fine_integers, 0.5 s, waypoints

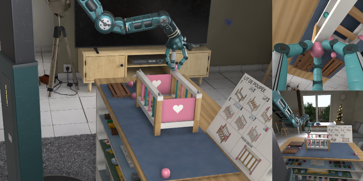R 560 -238 204, 1 0 -100, -95 32 -1, 23, tips 0 -20 151, 16 9 150, -19 11 151. Base. Camera -617 -1673 795, 52 77 -36, 84 -54 4
56045,-23818,20394,-18283,25483,-73,2325,0,-2017,15076,1573,908,15033,-1856,1072,15128,0,0,0

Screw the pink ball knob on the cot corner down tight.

56050,-23720,20440,-20916,23443,29,2541,0,-2166,15090,1720,985,15064,-2000,1147,15154,3,0,-1
